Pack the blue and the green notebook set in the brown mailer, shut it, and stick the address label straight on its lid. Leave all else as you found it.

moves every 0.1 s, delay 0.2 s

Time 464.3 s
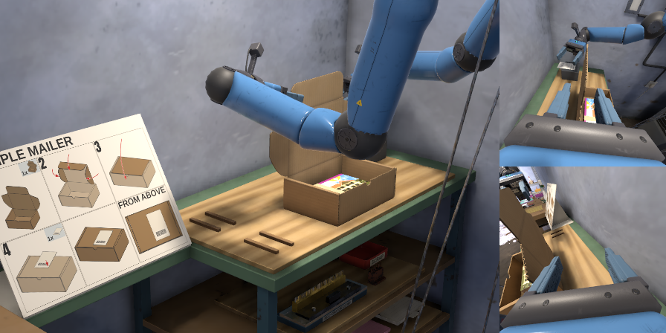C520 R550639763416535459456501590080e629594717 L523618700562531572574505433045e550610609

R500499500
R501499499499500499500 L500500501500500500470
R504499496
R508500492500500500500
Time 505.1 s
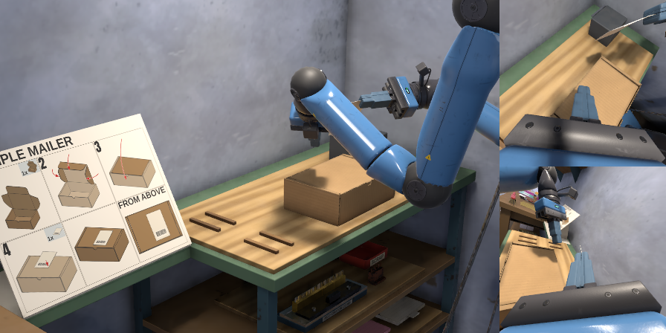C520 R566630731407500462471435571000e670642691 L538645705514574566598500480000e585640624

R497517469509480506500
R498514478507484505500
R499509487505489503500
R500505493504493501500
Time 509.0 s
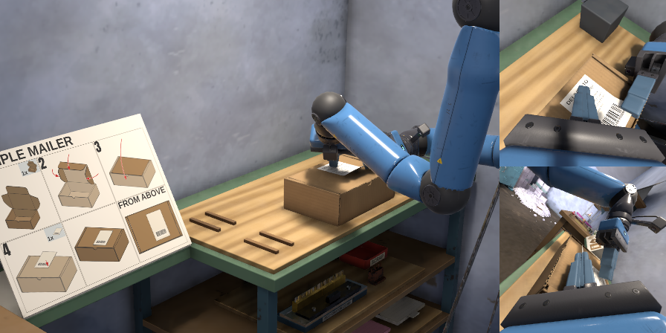C520 R568659705434500425457418538000e666643697 L550662715514574566598500480000e594642620

L500505500499500500500
hold
hold
hold
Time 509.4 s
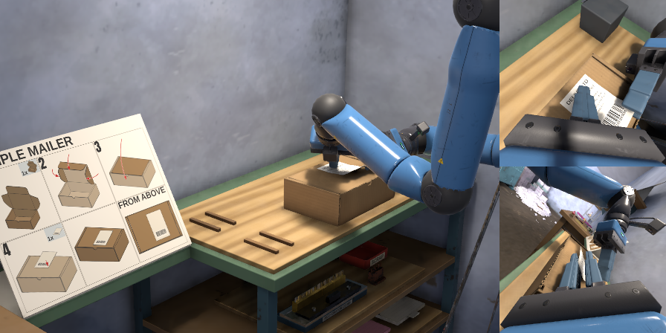C520 R568658706434500425458417537014e666643698 L550662715514574566598500480000e594642620

R500501500
R500499501
R503500504
R507500509
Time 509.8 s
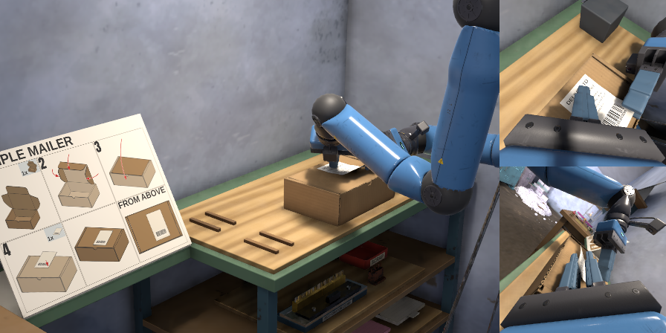C520 R568658706434501425457418537015e666643698 L550662715513574566598500480000e594642620

R512501515
R516500520 L501504500
R518495522 L502498499
R519488522 L504491496
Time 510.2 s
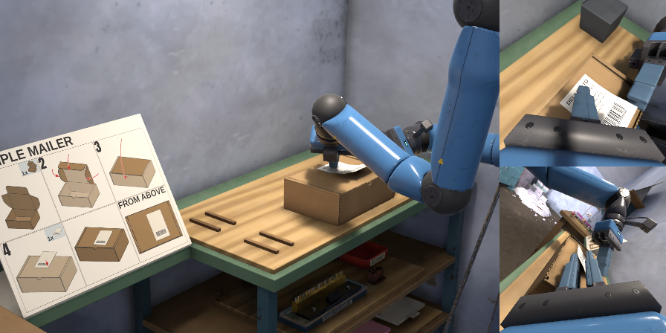C520 R572657710434500425457418538015e665643697 L550662715513573566598500480000e594642620

R519481521 L513490488
R518479518 L521496481
R514483513 L517507485
R508489508 L508514493
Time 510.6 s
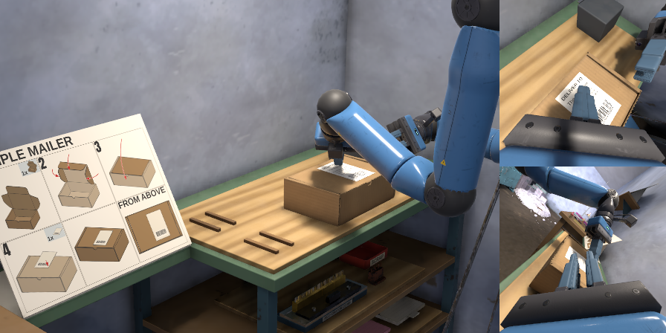C520 R579653719433500425457418539016e664643698 L552659713514574566598500480000e596642618

R503495504500500500500 L501511499
L499503501
L500495500
L503487498
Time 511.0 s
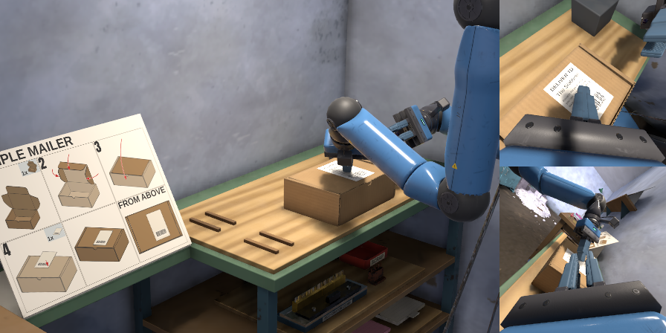C520 R583648722433500425458418538016e664643698 L557662708513574566598500480000e600643613

L511482490
L519486483
L517500485
L510513491
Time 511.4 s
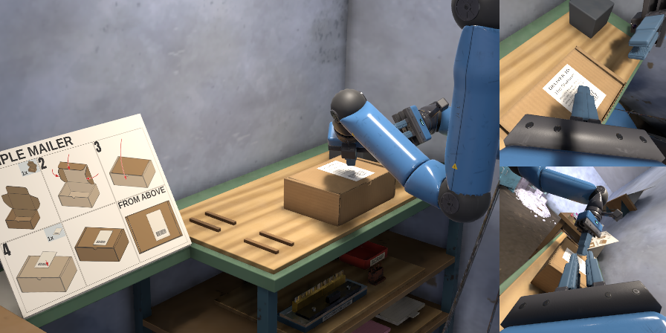C520 R583648723433500425457418539016e664643698 L560657706513574566598500480000e601643612

L504518496
L501517499
L500510500
hold
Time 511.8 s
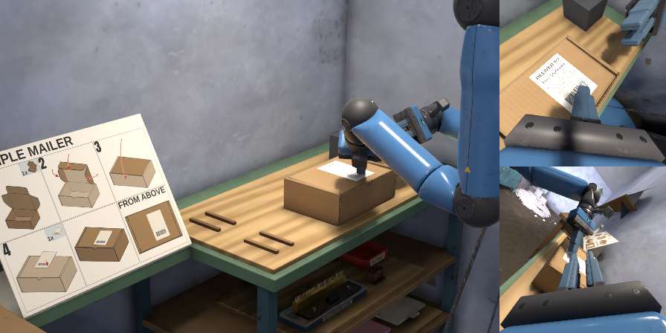C520 R583648722433500425458418538016e664643698 L565662702514574566598500480000e606643606

hold
R499496501 L500499499
R500490501500500500540 L499492498499500500540
R503485504500500500540 L493482492499497500540
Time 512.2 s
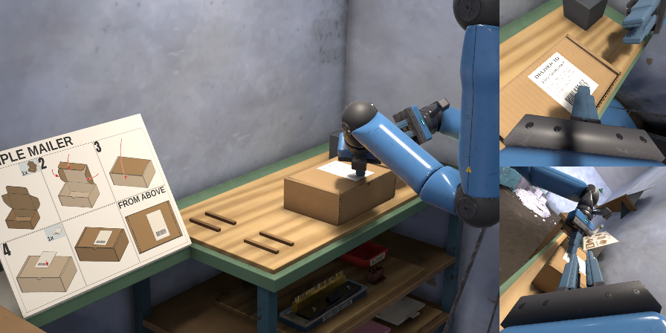C520 R583648722433500425458418538016e664643698 L564662702513574566598501480000e607643606

R507484507500500500540 L485476484500494500540
R508489508500500500540 L476479475500491500540
R507496507500500500540 L468485467500489500540
R504499504500500500540 L465487464500488500540
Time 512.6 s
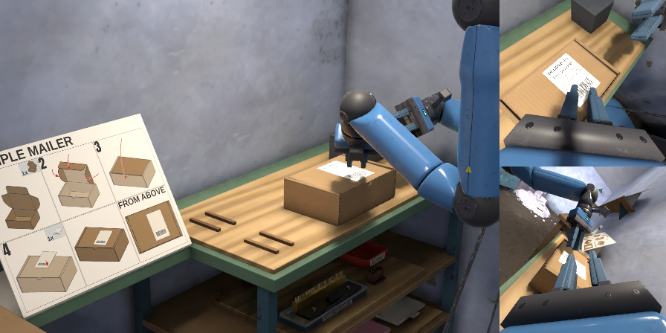C520 R585642725433500426458418538033e663643699 L560655697509574567599500486028e607643607

R501500501500500500539 L465488464500487500540
L467489467500488500530
L471491470499490500500
R500500500 L479493478499492500500
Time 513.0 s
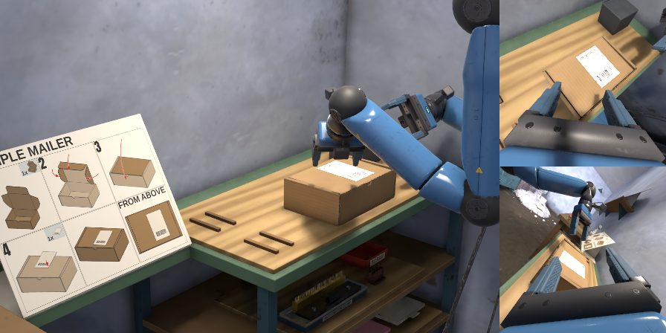C520 R586641726433500426457418538090e663643699 L545649681497574567600500504085e609643607

L487496487500495501500
L494498494
L498499498499499500500
L500500500
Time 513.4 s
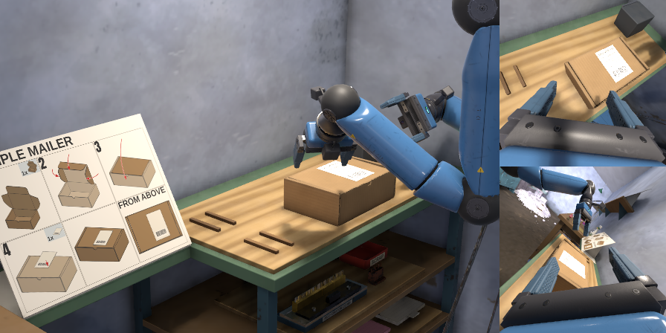C520 R586641726433500425457418538093e663643699 L537646673490574567599500514094e608643609

hold
hold
hold
hold
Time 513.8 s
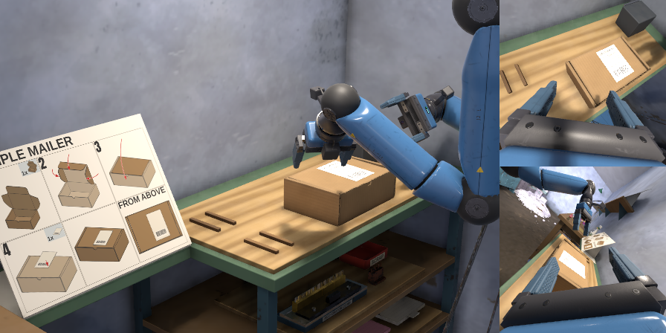C520 R586641726433500425457418538093e663643699 L537646673490574566599500515094e607643609

hold
hold
hold
hold
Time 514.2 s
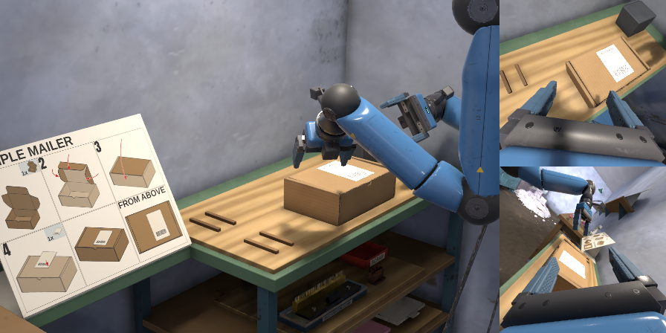C520 R586641726433500425457418538093e663643699 L537646673490574566599500515094e608643609

hold
hold
hold
hold
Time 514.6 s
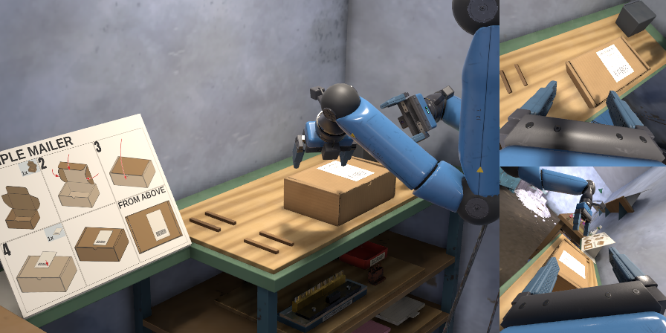C520 R586641726433500425457418538093e663643699 L537646673490574566599500515094e608643609

done
